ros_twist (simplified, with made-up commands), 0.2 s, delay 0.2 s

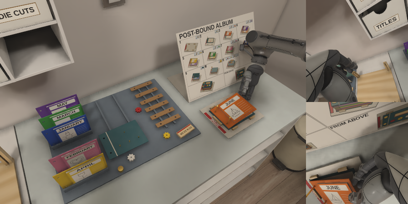R 340 -621 832, -17 96 -21, 2 -21 -98, 16, tips 16 36 134, 25 66 136, 7 70 135, -12 66 132. L 673 252 1166, 0 0 -100, -100 0 0, 104, tips 9 10 133, 25 -112 135, 7 -113 135, -11 -113 131. Base. Camera 280 118 1473, 40 -54 -74, -81 -59 0

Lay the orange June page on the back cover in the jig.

right_twist: {linear: {x: -0.030, y: -0.025, z: 0.080}, angular: {x: -0.04, y: -0.10, z: 0.08}}
right_gripper: {position: 0.029}
right_thumb: {thumb_x: -0.004, thumb_y: -0.026, thumb_z: 0.000}
right_index: {index_x: 0.000, index_y: 0.021, index_z: 0.000}
right_middle: {middle_x: -0.004, middle_y: 0.014, middle_z: 0.000}
right_ring: {ring_x: 0.000, ring_y: 0.024, ring_z: 0.000}
left_twist: {linear: {x: 0.000, y: 0.000, z: 0.000}, angular: {x: 0.00, y: 0.00, z: 0.00}}
left_gripper: {position: 0.104}
left_thumb: {thumb_x: 0.000, thumb_y: 0.000, thumb_z: 0.000}
left_index: {index_x: 0.000, index_y: 0.000, index_z: 0.000}
left_middle: {middle_x: 0.000, middle_y: 0.000, middle_z: 0.000}
left_ring: {ring_x: 0.000, ring_y: 0.000, ring_z: 0.000}
cmd_vel: {linear: {x: 0.000, y: 0.000}, angular: {z: 0.00}}
